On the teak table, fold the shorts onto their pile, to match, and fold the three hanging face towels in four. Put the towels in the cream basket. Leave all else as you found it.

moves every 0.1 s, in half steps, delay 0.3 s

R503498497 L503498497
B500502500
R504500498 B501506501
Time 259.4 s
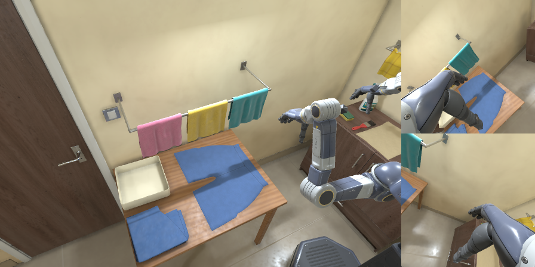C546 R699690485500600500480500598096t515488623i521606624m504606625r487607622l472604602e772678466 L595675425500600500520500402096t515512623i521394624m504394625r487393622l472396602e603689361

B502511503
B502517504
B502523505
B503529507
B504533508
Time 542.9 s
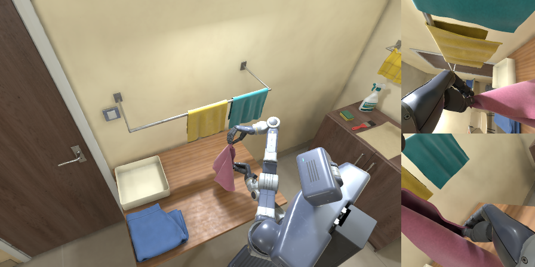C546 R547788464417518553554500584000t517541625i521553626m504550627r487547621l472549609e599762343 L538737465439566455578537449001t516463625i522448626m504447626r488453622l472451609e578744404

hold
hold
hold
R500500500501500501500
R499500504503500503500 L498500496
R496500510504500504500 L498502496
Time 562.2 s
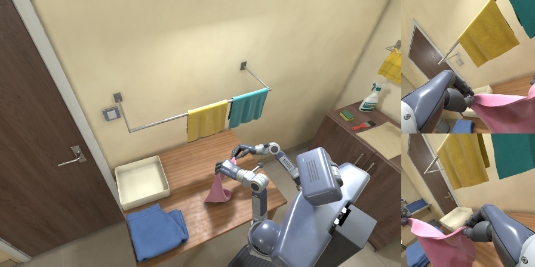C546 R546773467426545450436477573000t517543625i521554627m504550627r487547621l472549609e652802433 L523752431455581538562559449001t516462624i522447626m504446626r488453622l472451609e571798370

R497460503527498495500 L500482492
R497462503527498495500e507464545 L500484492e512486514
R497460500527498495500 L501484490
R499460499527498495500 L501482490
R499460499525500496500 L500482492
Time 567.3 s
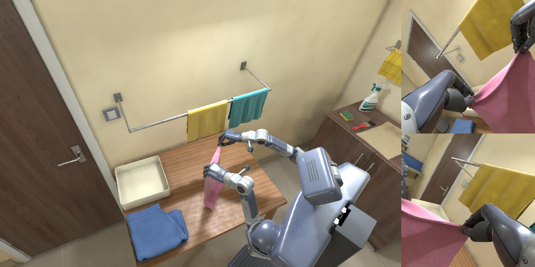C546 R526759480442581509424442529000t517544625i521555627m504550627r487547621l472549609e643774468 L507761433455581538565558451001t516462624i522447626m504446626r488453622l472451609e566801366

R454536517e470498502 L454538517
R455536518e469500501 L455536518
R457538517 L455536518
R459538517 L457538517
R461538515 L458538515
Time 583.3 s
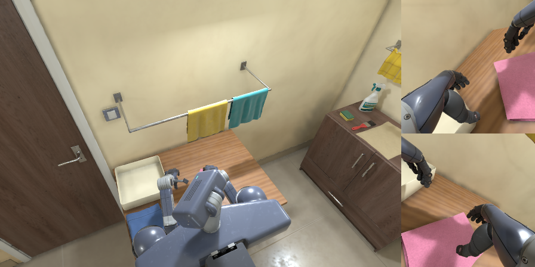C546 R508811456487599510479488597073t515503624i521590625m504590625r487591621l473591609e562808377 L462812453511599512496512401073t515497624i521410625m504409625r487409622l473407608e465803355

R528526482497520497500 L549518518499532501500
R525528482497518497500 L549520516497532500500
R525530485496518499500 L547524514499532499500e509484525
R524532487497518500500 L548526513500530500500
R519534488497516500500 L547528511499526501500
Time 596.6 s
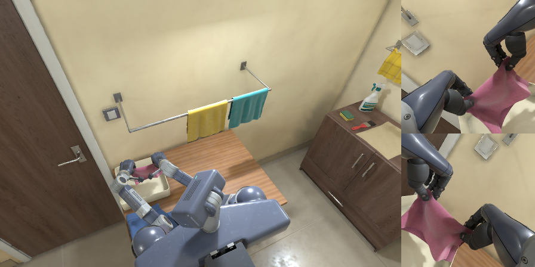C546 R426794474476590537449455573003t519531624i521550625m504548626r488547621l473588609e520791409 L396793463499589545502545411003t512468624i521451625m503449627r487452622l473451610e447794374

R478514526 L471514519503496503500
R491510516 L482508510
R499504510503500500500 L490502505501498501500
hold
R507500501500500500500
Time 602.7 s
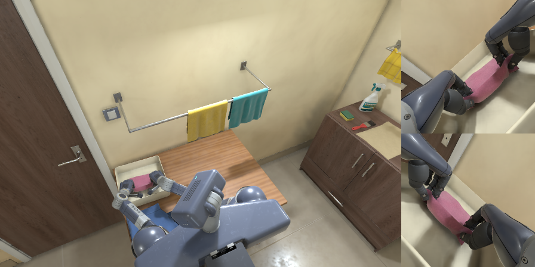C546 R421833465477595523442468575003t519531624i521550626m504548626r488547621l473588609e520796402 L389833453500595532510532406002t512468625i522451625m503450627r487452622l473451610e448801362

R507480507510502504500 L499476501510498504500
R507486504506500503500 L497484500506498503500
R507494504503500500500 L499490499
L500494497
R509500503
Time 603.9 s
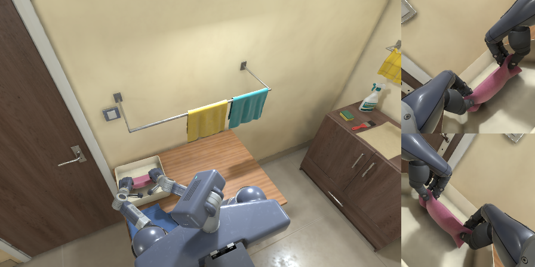C546 R420826466474591533444458571003t519531624i521550626m504548626r488547621l473588609e521797401 L389826454496591542509542410002t512467625i522451625m503450627r487452622l473451610e449802361

R514524488491502495500 L504520482491500497500
R513518493493502496500 L502514486491500497500
R513514495493502496500 L501510490493500499500
hold
L500500494
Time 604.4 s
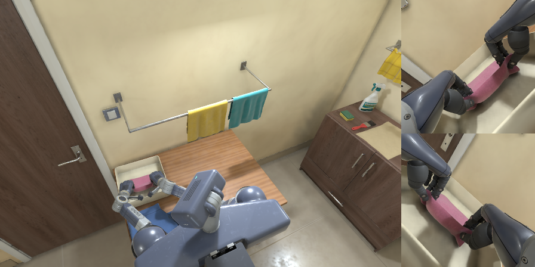C546 R421832463476593527443464574003t519531624i521550626m504548626r488547621l473588609e522798399 L390832451499593536509536407002t512468625i522451625m503450627r487452622l473451610e449803359

hold
hold
R510498501t501537484l500499500 L498496493t507460481i497521489m502514492l500499500
R508496500t499526490i498488494m500497497r499505501l500497501 L500494492t506471488i498511494m501505495r500494500l499495500
R510494498t497506498i500509501m499515501r499516502l499495500 L500492492t503494497i500491500m500490498r499484501l497481501
R510494498t497490500i500520500m500526502r499521501l501490500 L500492492t503512500i500477500m501479499r500477500l499478501
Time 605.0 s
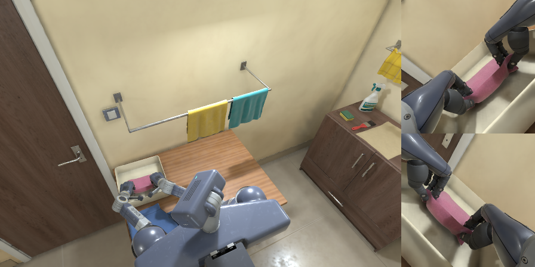C546 R422833462477594524443467575003t519531624i521550626m504548626r488547621l473588609e522798399 L391833450500594534509534406002t512468625i522451625m503450627r487452622l473451610e449803359

R510494498t497486500i501519500m500521500r500523501l500493499 L501492493t502516500i499479500m501481499l500483500
R508492497500500500500t497485501i500518498m501513498r501512499l500498499 L505492494t501517501i499482499m501484499r501491499
R504492496t499494500i500507499m500503498r501506499l500498499 L506490497t500506500i500493500m500494500r500494499l501494499
R504492496t500499500 L504490496i500499500m500499500
R504490496t500501500i500498500 L504492496
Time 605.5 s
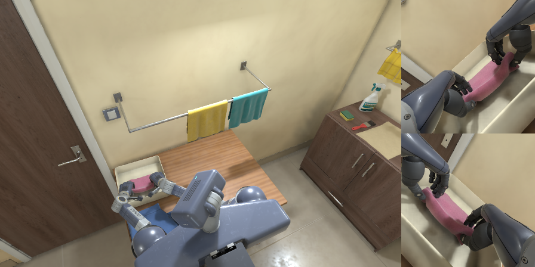C546 R423832462478594524443467576030t516525624i521568626m504571627r487569623l472578610e522798399 L390832448500594533509533406029t515475624i521431626m504431625r487431622l471430610e449803359

R504492496t500501500 L504494496t500499500
R503494497 L503494497m500501500
hold
hold
hold
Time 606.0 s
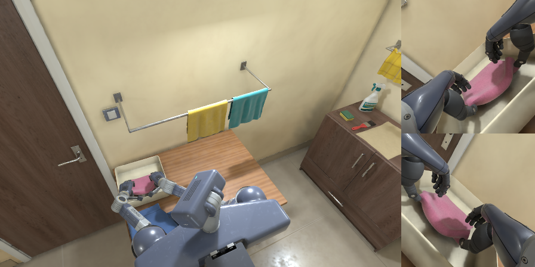C546 R423830461478594524443467576041t515519624i521574625m504574625r488574622l472576609e523799399 L391830448500594533509533406041t515481624i521426625m504425625r487425621l472424610e449804358

hold
R501492501t500494500i500506500m500506500r500506500l500507500 L503492500t500506500i500494500m500494500r500494500l500493500
R500484503497502500500 L501484501499498499500
R500472506l500505500 L499472504497496497500e501490523
R500460506497504500500 L499462507497496497500
R504450507494504500500 L499450507497498497500
R506442505494502500500 L499442504496498499500
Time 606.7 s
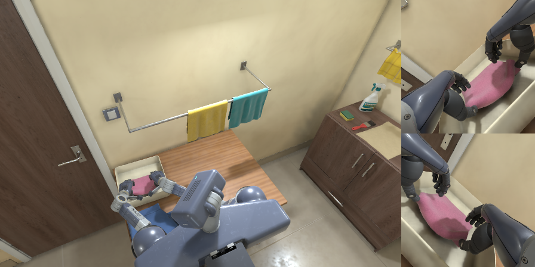C546 R423828461478595524444468576049t515515624i521578625m504579625r488579622l472582609e522798399 L391828448500594533509533406048t515485624i521421625m504421625r487420621l472418610e449803359

R507440504496502499500 L500440500496498499500
R509440503e491482521 L500440497496498499500
R513440501497500497500 L500440494496500499500
R516442501 L501440493
R516448498497500500500 L500446492499500499500
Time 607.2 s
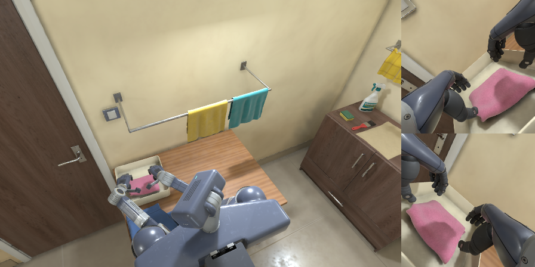C546 R424815463479596520446471579052t515513624i521580625m504580625r488580622l472583609e520796402 L390815449501595530513529405052t515486624i521420625m504420625r487419621l472417610e448800366

R515456495 L503456491
R513468495 L501468493
R508480497 L503480494
R504490498 L503488497
hold
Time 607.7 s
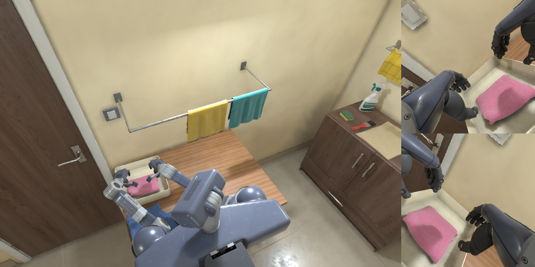C546 R427801463480596519446473579052t515513624i521580625m504580625r488580622l472583609e518793406 L390801447502596528513527405052t515486624i521420625m504420625r487419621l472417610e445796371

hold
L501500499
hold
R507496498501500501500 L506496497501500501500
R514492497504502504500 L510492495504498501500
R524486495510502507500 L518484492513496501500
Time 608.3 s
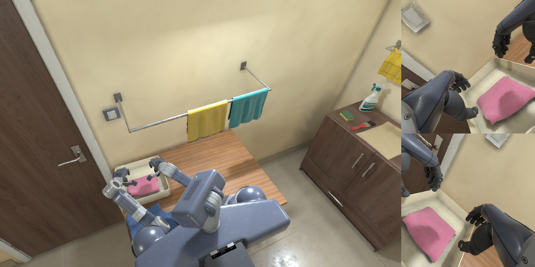C546 R428798462480596518445473579052t515513624i521580625m504580625r488580622l472583609e518792407 L390798447503596528513527405052t515486624i521420625m504420625r487419621l472417610e444795372

R532478495514502511500 L525478491520496502500
R544472495522504515500 L534474488524494504500
R551470493525506518500 L539470488528492505500e540528452
R555468491526506519500 L541468486531492505500e539530444
R555468494526506519500 L541468486533492503500
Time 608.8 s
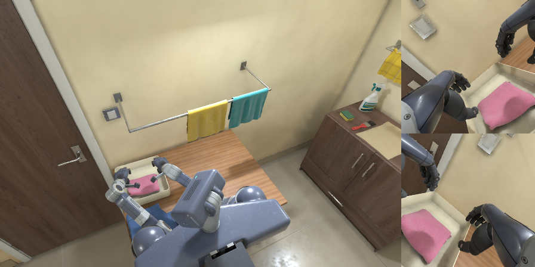C546 R433795462474593527449463578052t515513624i521580625m504580625r488580622l472583609e523796404 L393795446500593538515537409052t515486624i521420625m504420625r487419621l472417610e448798368

R555468494526506519500 L541468486533490503500
R554468493526506519500 L542468488533490503500
R554468493526506519500 L542470488531492505500
R549470494526506519500 L539472488531492505500
R544476495520504516500 L532474489527494504500
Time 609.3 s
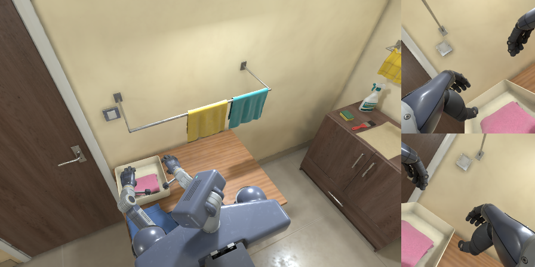C546 R447786462461577550462437568052t515513624i521580625m504580625r488580622l472583609e536805392 L404786444492577563521563425052t515487624i521420625m504420625r487419621l472417610e457806351

R535480495516504512500 L527478492523494502500
R524486498513504510500 L520484494517496502500
R514492500509502505500 L513492495510498501500
R508496500 L507496498
hold
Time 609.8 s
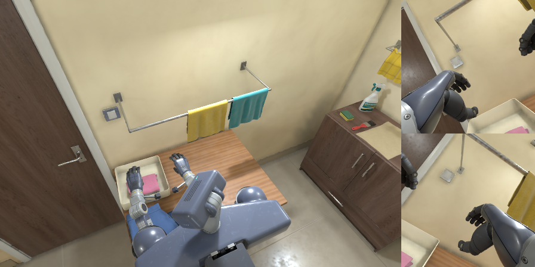C546 R459778461453559566476420555052t515513624i521580625m504580625r488580622l472583609e546809378 L412778442485559579523580444052t515487624i521420625m504420625r487419621l472417610e456810330

hold
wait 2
B499494501
B498483502
B496471502
L513496501 B494460503
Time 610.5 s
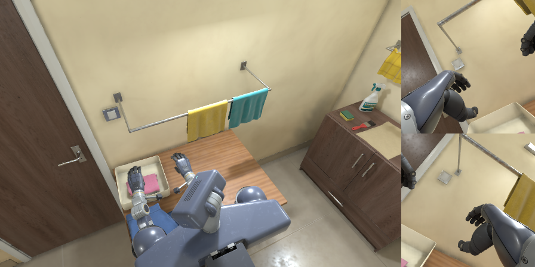C546 R460777461453557567477418553052t515513624i521580625m504580625r488580622l472583609e547810376 L413777441485557581523582447052t515487624i521420625m504420625r487419621l472417610e455810327

B493451504
B492444505
B491439505
B491436506
B491436506
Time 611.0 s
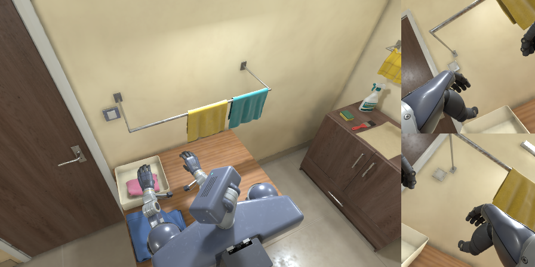C546 R475777465452557567476419553052t515513624i521580625m504580625r488580622l472583609e563810380 L429777445484557581523581447052t515487624i521420625m504420625r487419621l472417610e472810330

B491439505
B492444504
B493450504
B494459504
B496469503
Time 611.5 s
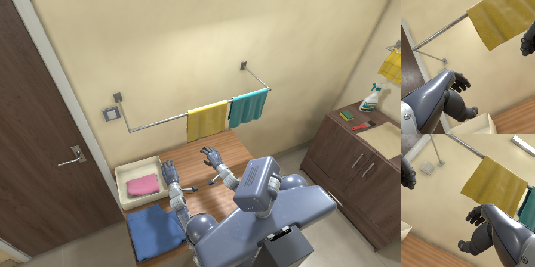C546 R506777473451557566475419552052t515513624i521580625m504580625r488580622l472583609e595810390 L460777452482557580524581447052t515487624i521420625m504420625r487419621l472417610e505810339

B497480502
hold
hold
R494498495
hold
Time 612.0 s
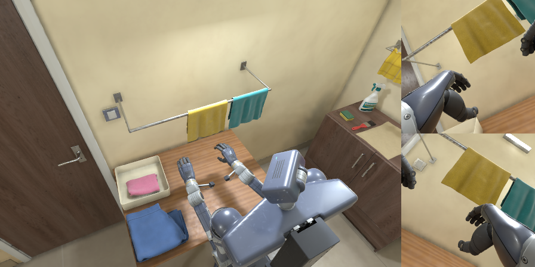C546 R524777479450557565475418552052t515513624i521580625m504580625r488580622l472583609e614810397 L479777457481557580525581448052t515487624i521420625m504420625r487419621l472417610e525810344

hold
hold
hold
hold
hold
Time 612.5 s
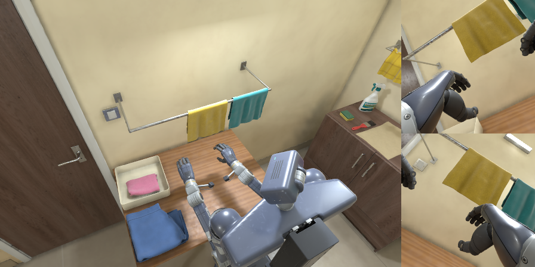C546 R523777478450557565475419552052t515513624i521580625m504580625r488580622l472583609e614810397 L478777457481557580525581448052t515487624i521420625m504420625r487419621l472417610e525810344

R501504499 L501504499
R501516499e499518501 L501516499e501518501
R501532499e499536501 L501532499e500536503
R501546499e500544500 L501546499e500544500
R501550499e503542497 L501550499e498542493
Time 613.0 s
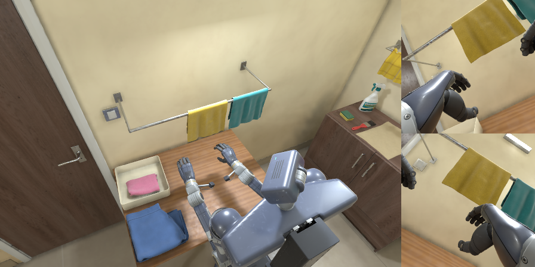C546 R523778478450557565475419552052t515513624i521580625m504580625r488580622l472583609e614810397 L478778457481557580525581448052t515487624i521420625m504420625r487419621l472417610e525810344

R501548499e503542497 L504548498e498542496
R501540499e499542501 L500540497e501542501
R501532499e496542504 L501532499e503542508
R501518499e495534509 L501520499e503534514
hold
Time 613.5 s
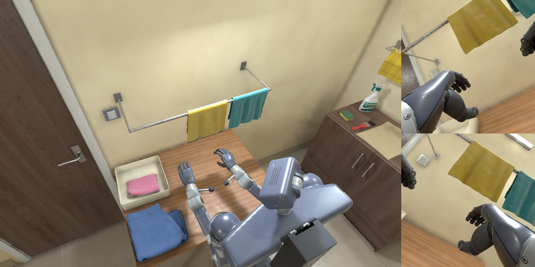C546 R523790479450557565475419552052t515513624i521580625m504580625r488580622l472583609e615820396 L478790457481557580525581448052t515487624i521420625m504420625r487419621l472417610e524820342

hold
hold
hold
hold
hold
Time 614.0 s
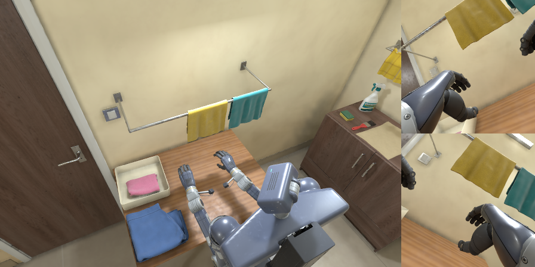C546 R523794479450557565475418552052t515513624i521580625m504580625r488580622l472583609e614827397 L478795457481557580525581448052t515487624i521420625m504420625r487419621l472417610e525827344

hold
L501498499
Le512500508
hold
Le516498509
Le519498512
Le524498515
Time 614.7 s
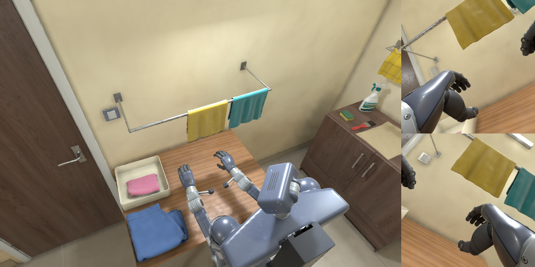C546 R523794478450557565475419552052t515513624i521580625m504580625r488580622l472583609e614827397 L478795457481557580525582448052t515487624i521420625m504420625r487419621l472417610e526827345

Le530496520
Le537494524
Le545490531
Le552486538
Le555482544
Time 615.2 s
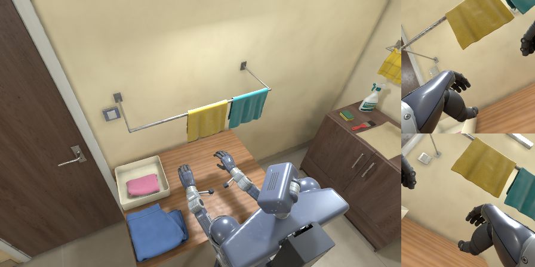C546 R523794479450557565475419552052t515513624i521580625m504580625r488580622l472583609e614827397 L478795457481557580525582448052t515487624i521420625m504420625r487419621l472417610e531826348

Le555478547
Le554472551
Le554466554
R501498499501500501500 L501498499501500501500e539472540
R503496497504500501500 L503496497504500501500
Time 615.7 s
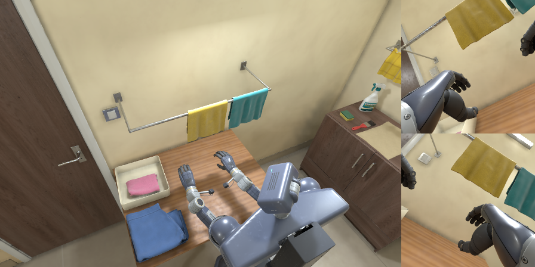C546 R523795479450557565475419552052t515513624i521580625m504580625r488580622l472583609e614827397 L478795457481557580525582448052t515487624i521420625m504420625r487419621l472417610e545822358

R504490498510500504500 L504490498509500503500
R506484500514500508500 L506484500513500507500
R510480501519500509500 L510478501520500511500
R513474504524500512500 L513472504526500513500
R513470504526500513500 L513470504526500513500
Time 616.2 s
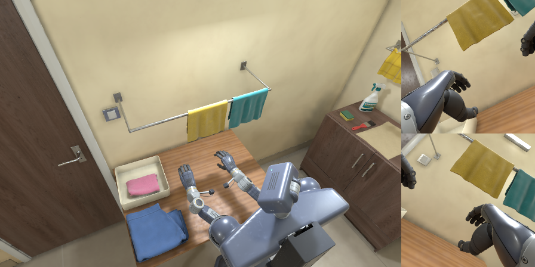C546 R524793479449554567476416549052t515513624i521580625m504580625r488580622l472583609e615827396 L479793457480554582524584451052t515487624i521420625m504420625r487419621l472417610e552818364

R511472503526500513500 L513472504524500512500e472516468
R510474504524500512500 L511474505524500509500
R510472507524500512500 L510474507524500509500
R510470507524500512500 L509472505524500512500
R511468505524500512500 L511470505526500513500
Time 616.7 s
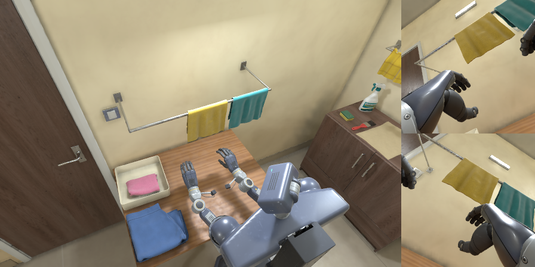C546 R527786480445533577486406530052t515513624i521580625m504580625r488580622l472583609e617827392 L481786459476533591514594470052t515487624i521420625m504420625r487419621l472417610e546823354

R513466507527498515500 L512466508529500513500
R512462508530498515500 L513462510530500515500
R510462510530498515500e502496538 L512462511530500515500e514480549
R510460510530500515500e506494549 L510462512530500515500e506480549
R510460512530500515500e504492554 L512462514530500515500e500478552
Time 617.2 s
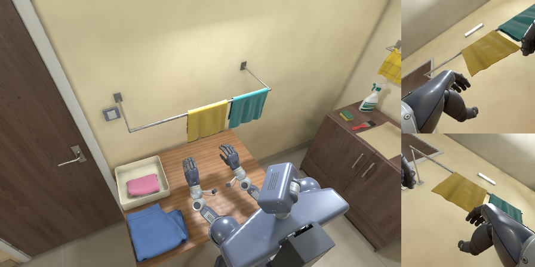C546 R530777483442508581497400507052t515513624i521580625m504580625r488580622l472583609e617827394 L484777461474508596504600493052t515487624i521420625m504420625r487419621l472417610e551819361

R509458514530498515500e502488562 L512460517530500515500
R508458518530500515500e503484572 L508460521529500513500
R506458522529500513500e502478579 L506458525529500513500
R505458527529500513500e499470582 L505458527529500513500
R504460525524500512500e496466576 L502462524526500513500
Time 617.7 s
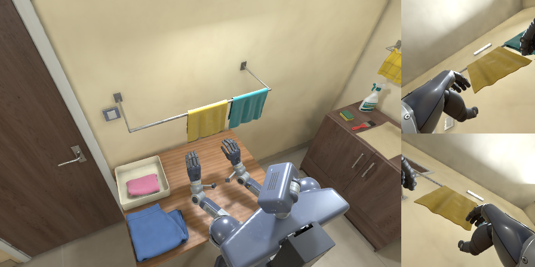C546 R532766486443477579510403479052t515513624i521580625m504580625r488580622l472583609e617825407 L487766465474477594490597521052t515487624i521420625m504420625r487419621l472417610e552813375

R502466518520500511500e498466567 L502468521520500511500
R502474513516500507500e499472551 L503476514516502507500
R502482507510500504500e500480535 L503484508510502504500
R501490501506500503500e501488520 L500492503506500503500
L501496499501500501500
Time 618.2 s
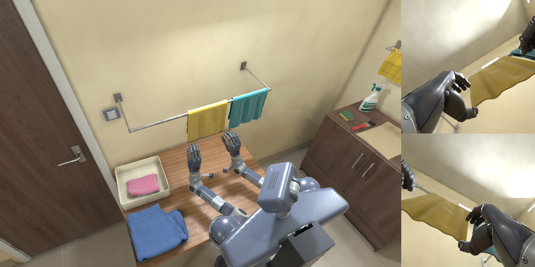C546 R533755493447452570521412457052t515513624i521580625m504580625r488580622l472583609e618818427 L488755472478452585478588543052t515487624i521420625m504420625r487419621l472417610e547806390

L500498497
hold
hold
hold
hold
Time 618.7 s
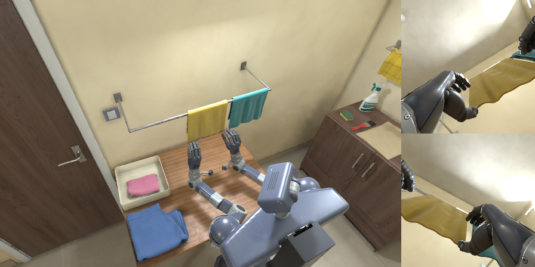C546 R534752494448448567523415452052t515513624i521580625m504580625r488580622l472583609e618815432 L488752474480448583477585548052t515487624i521420625m504420625r487419621l472417610e546804393

R499498499
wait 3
R496498504 L497498503
R490498513e495484523 L493498513
R485498524e494474536 L488498522
R484500532e491468541 L487498526
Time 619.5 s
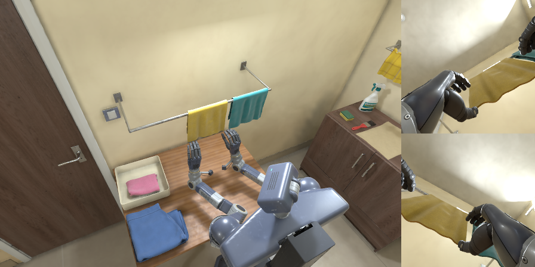C546 R534752494448448567523415452052t515513624i521580625m504580625r488580622l472583609e618815432 L488752474480448583477585548052t515487624i521420625m504420625r487419621l472417610e546804393

R482498530e490466540 L487496526
R487494526e491468536 L488494522
R492488517e494474527 L492488514
R495484509e496482518 L496486507
Re497490511
